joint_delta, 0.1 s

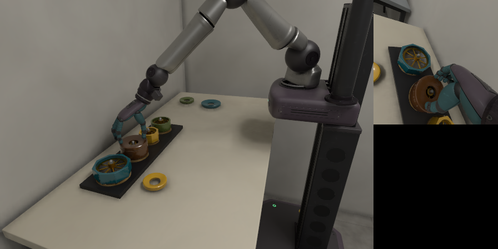R joints -35 52 -6 82 51 13 -56, 591 359 91, 1 0 -100, 74 67 1, 67, tips 15 7 125, 21 89 126, 4 90 125, -12 92 121, -27 93 108. Torso joints 728. Base. Camera 111 988 490, 35 -83 -42, -93 -37 -5

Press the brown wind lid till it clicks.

R506507509499502493493506t500496499i500502499m500502500r500500500l500500500 B500500500
